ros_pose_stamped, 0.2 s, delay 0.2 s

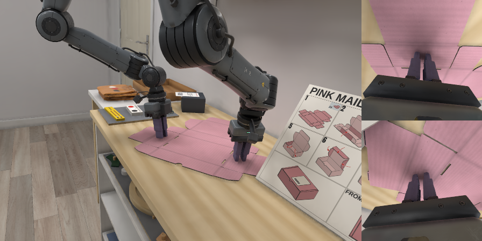R 445 -108 17, 8 19 -98, -94 34 -1, 13. L 281 137 17, 9 -19 -98, 91 41 0, 13. Base. Camera -92 -693 402, 45 83 -34, 89 -46 6
right_pose: {position: {x: 0.4453, y: -0.1081, z: 0.0173}, orientation: {x: -0.570, y: 0.815, z: 0.057, w: 0.086}}
right_gripper: {position: 0.0129}
left_pose: {position: {x: 0.2814, y: 0.1373, z: 0.0174}, orientation: {x: 0.541, y: 0.834, z: -0.058, w: 0.090}}
left_gripper: {position: 0.0128}
base: {forward: 0.0000, left: 0.0000, turn_left: 0.000}

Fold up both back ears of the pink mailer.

right_pose: {position: {x: 0.4337, y: -0.0833, z: 0.0115}, orientation: {x: -0.558, y: 0.823, z: 0.059, w: 0.084}}
right_gripper: {position: 0.0130}
left_pose: {position: {x: 0.2803, y: 0.1672, z: 0.0137}, orientation: {x: 0.553, y: 0.827, z: -0.057, w: 0.088}}
base: {forward: 0.0000, left: -0.0001, turn_left: 0.000}
